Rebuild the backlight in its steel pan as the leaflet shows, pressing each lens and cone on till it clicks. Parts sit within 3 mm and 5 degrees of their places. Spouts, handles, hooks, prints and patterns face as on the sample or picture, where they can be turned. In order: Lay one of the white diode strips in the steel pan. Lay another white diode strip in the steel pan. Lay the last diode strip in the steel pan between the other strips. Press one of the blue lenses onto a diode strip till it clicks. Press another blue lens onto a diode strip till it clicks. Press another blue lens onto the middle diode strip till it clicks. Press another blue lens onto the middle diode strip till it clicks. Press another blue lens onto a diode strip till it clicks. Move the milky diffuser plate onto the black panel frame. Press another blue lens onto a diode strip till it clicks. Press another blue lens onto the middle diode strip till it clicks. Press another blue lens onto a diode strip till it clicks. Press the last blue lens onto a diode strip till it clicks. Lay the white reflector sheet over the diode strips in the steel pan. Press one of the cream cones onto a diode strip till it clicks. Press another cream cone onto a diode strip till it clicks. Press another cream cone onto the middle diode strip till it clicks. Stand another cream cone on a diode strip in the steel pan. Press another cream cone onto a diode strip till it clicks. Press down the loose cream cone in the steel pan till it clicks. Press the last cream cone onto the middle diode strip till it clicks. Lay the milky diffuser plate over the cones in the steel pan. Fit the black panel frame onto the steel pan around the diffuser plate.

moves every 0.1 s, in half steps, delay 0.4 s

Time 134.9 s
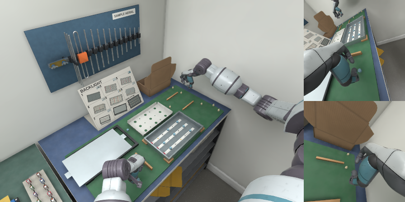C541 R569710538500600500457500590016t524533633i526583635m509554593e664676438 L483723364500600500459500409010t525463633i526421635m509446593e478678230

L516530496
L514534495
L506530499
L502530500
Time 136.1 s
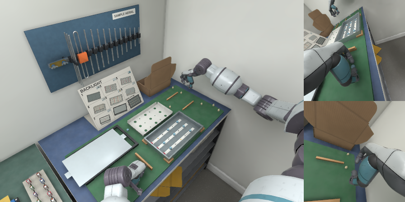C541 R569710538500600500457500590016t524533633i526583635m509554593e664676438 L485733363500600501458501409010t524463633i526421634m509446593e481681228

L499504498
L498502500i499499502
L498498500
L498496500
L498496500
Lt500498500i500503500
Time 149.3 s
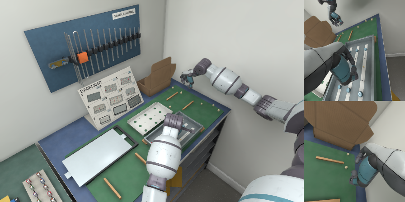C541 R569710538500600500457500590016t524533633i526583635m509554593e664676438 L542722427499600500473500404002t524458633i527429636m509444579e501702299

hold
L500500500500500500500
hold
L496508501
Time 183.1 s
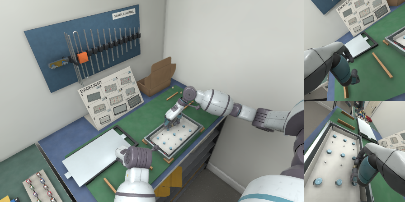C541 R536731454500600500410500457004t525541632i527575635m509553588e661689428 L472710370500600500571500430016t524467633i526416635m508445593e490696243

R504464501500502500500
R515454514500512500500
R529460526498524500500
R539476532498532500500
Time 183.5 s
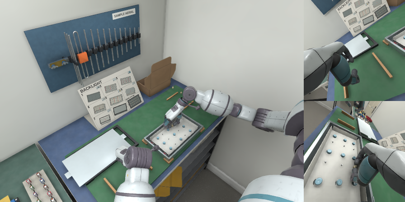C541 R536731454500600500410500457004t524540633i527576635m509554592e661689428 L472710370500600500571500430016t524467633i526416635m508445593e490696243

R544494538500536500500
R546502538500536500500
R544502540500536500500
R544502540500536500500
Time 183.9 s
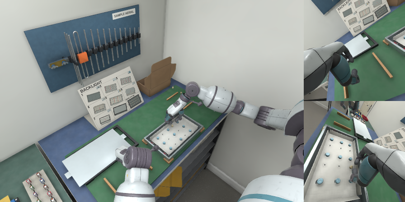C541 R539722457500600500406500466007t524539633i526578635m509554592e665686430 L472710370500600500571500430016t524467633i526416635m508445593e490696243

R544502540500538498500
R546502540500538498500
R546502540502536500500
R544502538500536500500
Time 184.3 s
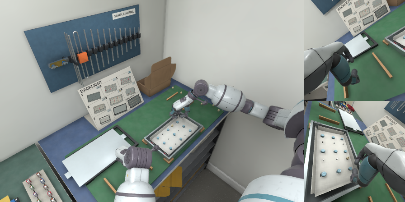C541 R549721465500600500400500493007t524539633i526578635m509554592e676684427 L473710370500600500571500430016t524467633i526416635m508445593e491696243

R544500538500536500500
R544500540502538499500
R544502540502538499500
R544502540500536498500
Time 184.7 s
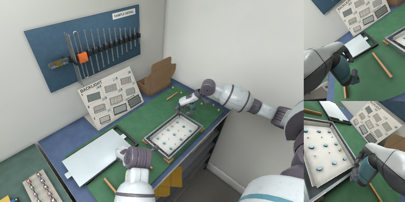C541 R558721474500600500402500521007t524539633i526578635m509554592e686683424 L472710370500600500571500430016t524467633i526416635m508445593e491696243

R546502538500536498500
R544502540500538500500
R544502540500538500500
R544500540500536498500
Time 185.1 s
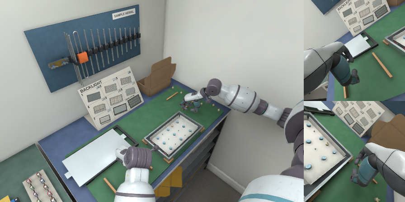C541 R568721483500600500412500548007t524539633i526578635m509554592e692683421 L472710370500600500571500430016t524467633i526416635m508445593e491696243

R544500538502536499500
R544502540502536499500
R544502540500538498500
R544502540500538498500
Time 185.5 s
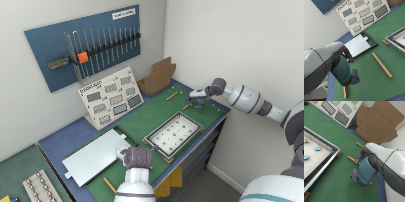C541 R578721492499600499429500571007t524539633i526578635m509554592e695684417 L473710370500600500571500430016t524467633i526416635m508445593e491696243

R542502539500536498500
R540504537501534496500
R536506531500530498500
R525512523500522498500
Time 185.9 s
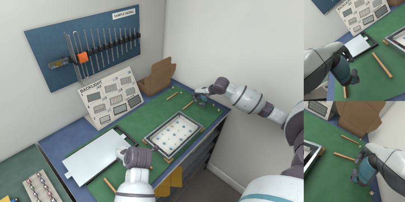C541 R588721501499600499452500587007t524539633i526578635m509554592e695686414 L473710370500600500571500430016t524467633i526416635m508445593e491696243

R517516514500514498500
R509510506500508498500
hold
hold
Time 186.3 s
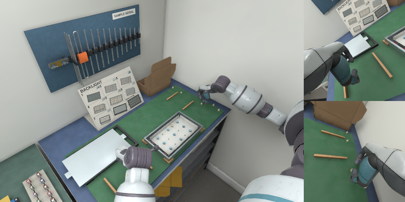C541 R597722509499600500476500597007t524539633i526578635m509554592e693689413 L472710370500600500571500430016t524467633i526416635m508445593e491696243

hold
hold
R498500501
R498498501
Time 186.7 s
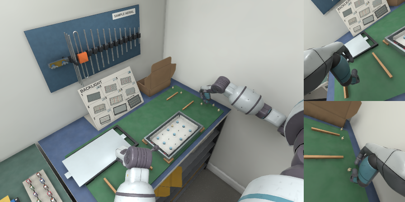C541 R599724511500600500483500598007t524539633i526578635m509554592e692690412 L472710370500600500571500430016t524467633i526416635m508445593e491696243

hold
hold
hold
R495514497
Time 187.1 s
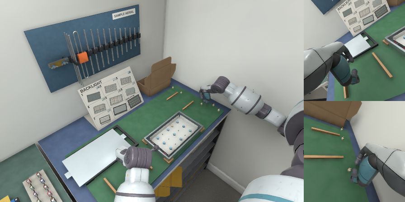C541 R599724511500600500482500598007t524539633i526578635m509554592e692690413 L472710370500600500571500430016t524467633i526416635m508445593e491696243

R491530494
R491536494
R497532497
R500528500
R500524500
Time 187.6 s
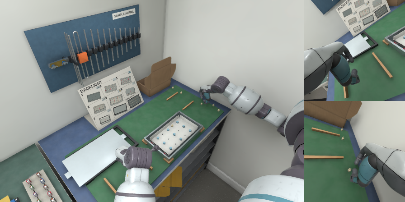C541 R599724510500600500482500598007t524539633i526578635m509554592e691691412 L473710370500600500571500430016t524467633i526416635m508445593e491696243

R500514498
R500508498
hold
Ri500501501
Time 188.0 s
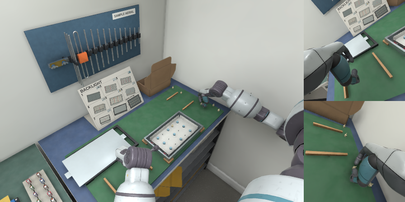C541 R597732510500600500482500598007t524539633i526578635m509554592e690693410 L472710370500600500571500430016t524467633i526416635m508445593e490696243

Ri500501502
R499504498
R499500498
R499498498i499501502
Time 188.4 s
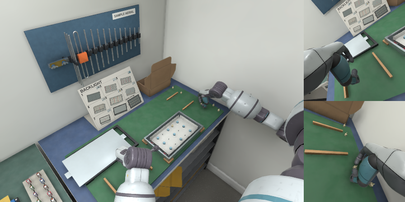C541 R598733510500600500483500598007t524539633i526578634m509554592e690694410 L473710369500600500571500430016t524467633i526416635m508445593e491696243

R499496498
hold
R498498500
Rt500502500i501497499
Rt500505500i501493499
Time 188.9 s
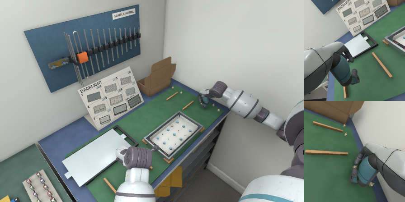C541 R597732509500600500483500598008t524538633i526578636m509554592e690694410 L473710370500600500571500430016t524467633i526416635m508445593e491696243

hold
Ri501494499
Rt500502500i501495500
Rt500499499i500498499
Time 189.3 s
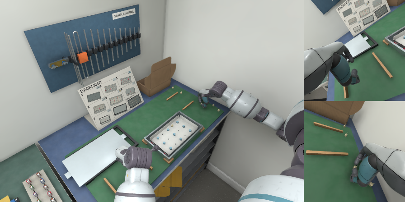C541 R597732509500600500482500598006t524539633i526577636m509554592e690693410 L472710370500600500571500430016t524467633i526416635m508445593e490696243

Rt500502498i500497498m500500498
Rt501506497i501494496m500499496
R500498500t501507497
R500484500t501508497i501493497m500500496
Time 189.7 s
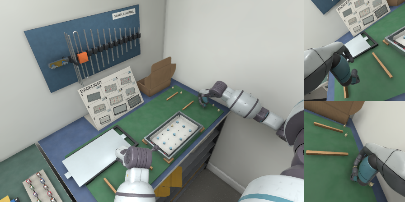C541 R597732509500600500482500598000t524543633i527571636m509554592e690693410 L472710370500600500571500430016t524467633i526416635m508445593e490696243

R499466498m500500496
R489450479500506500500t501506498i501495498m500500496
R476448455500514500500t501503499i501497499m500500496
R460464428500520500500t501504498m500500496
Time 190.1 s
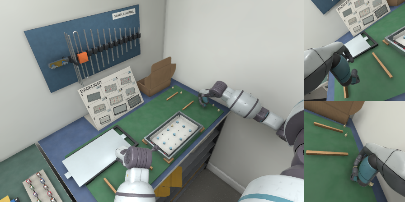C541 R597731509500600500482500598000t524543633i527570635m509554589e690693410 L472710370500600500571500430016t524467633i526416635m508445593e491696243

R450484411500526498500t501505498i501496498m500500496
R447496405499528498500i501495498m500501497
R445500404498530500500t501506497i501494497m500501498e442542475
R445502404498530500500t501507497i501493497m500502498
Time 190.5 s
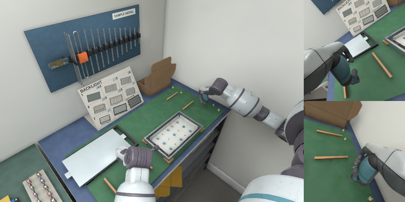C541 R594721503500600500489500599000t524543633i528570635m509554583e689694411 L473710370500600500571500430016t524467633i526416635m508445593e491696243

R446500402499528498500t501508496i500493496
R444500402499528498500
R447500407499528498500t501509496i501492496
R459500430499522498500e443522480
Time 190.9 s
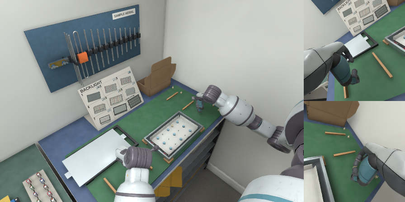C541 R583720482499600500511500599000t524543633i528570636m509555580e679703405 L472710370500600500571500430016t524467633i526416635m508445593e490696243

R474500456500512498500e451522472
R482500473500508500500e429544429
R484504471498508500500t502508497e414550405
R485500469499510498500t502509496e422536417
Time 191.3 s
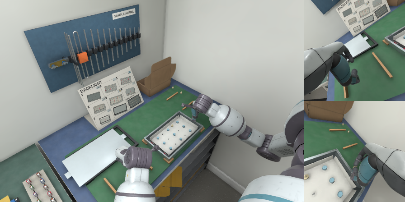C541 R572720462500600500531500595000t524543633i527570636m509556578e663711397 L472710369500600500571500430016t524467633i526416635m508445593e490696243

R484498471500510498500e434524432
R481502467500510498500e433522428
R473502450500514498500e414520407
R462500435500520498500e400514389
